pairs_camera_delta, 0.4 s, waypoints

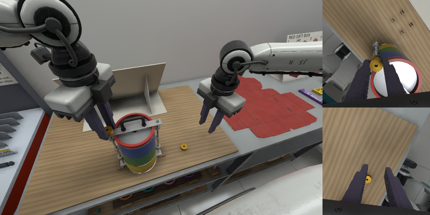R 171 66 490, 0 70 71, 53 60 -60, 36. L -148 62 362, 0 71 71, 26 -68 68, 26. Base. Head -21 45. Camera 533, 0 -71 -71

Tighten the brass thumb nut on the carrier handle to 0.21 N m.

R: position x=+1 y=-1 z=+0 rotation rx=+0.1 ry=-0.2 rz=+0.3 | L: position x=+0 y=+0 z=+0 rotation rx=+0.0 ry=+34.6 rz=+34.6 grip=-16 | head pan=+0.9 tilt=+0.0
